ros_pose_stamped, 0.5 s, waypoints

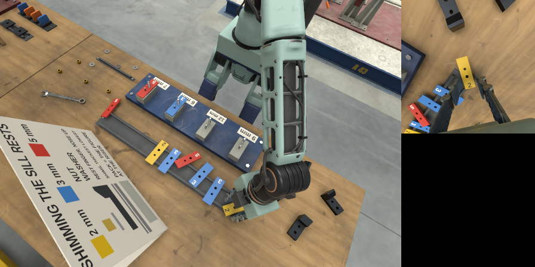R 584 261 31, 11 -8 -99, 62 78 0, 41. Base. Camera 752 194 689, -43 -20 -88, -55 83 8
pose: {position: {x: 0.5841, y: 0.2611, z: 0.0307}, orientation: {x: 0.329, y: 0.942, z: -0.022, w: 0.065}}
gripper: {position: 0.0412}
base: {forward: 0.0000, left: 0.0000, turn_left: 0.000}

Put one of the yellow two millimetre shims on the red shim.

pose: {position: {x: 0.5851, y: 0.2606, z: 0.0276}, orientation: {x: 0.329, y: 0.942, z: -0.022, w: 0.065}}
gripper: {position: 0.0242}
